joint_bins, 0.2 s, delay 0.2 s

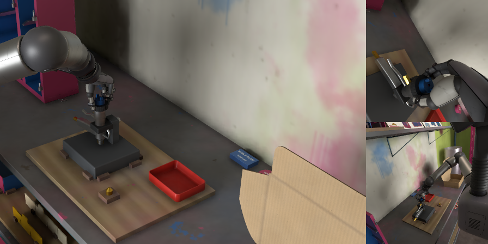R joints 136 49 33 121 70 37 -117, 490 -136 188, -1 0 -100, 97 26 -1, 38, tips 11 14 104, 20 64 105, 5 64 105, -9 36 47. Torso joints 824. Base. Camera -291 -1358 1003, 57 64 -51, 76 -64 4

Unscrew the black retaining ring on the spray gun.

128 128 128 128 128 128 127 142 128 125 128 128 130 128 128 130 128 128 128 128 128 128 128 128
